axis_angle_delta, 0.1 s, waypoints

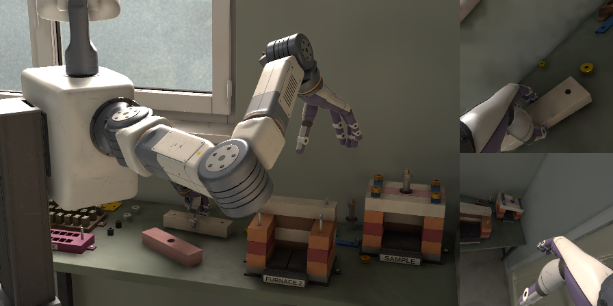R 421 -381 491, 0 0 -100, 100 0 0, 96, tips 15 -12 123, 21 106 124, 4 106 125, -13 107 122, -28 104 102. L 524 339 38, 0 0 -100, -82 -58 0, 48, tips 15 -16 124, 24 -79 125, 6 -79 125, -10 -40 62, -21 -40 56. Base. Camera -459 -1431 896, 50 81 -30, 85 -53 0

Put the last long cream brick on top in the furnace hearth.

right position: -0.1 0.0 0.0; thumb: 0.0 0.0 0.0
left position: 0.2 -3.6 8.3; rotation: -0.13 -0.95 0.28 0.1; gripper: 3.3; thumb: 0.4 -4.1 -1.4; index: -0.2 2.3 -0.5; middle: 0.0 2.2 -0.7; ring: 0.0 -0.1 -0.5; little: 0.0 0.0 -0.3
base: 0.0 0.0 0.0
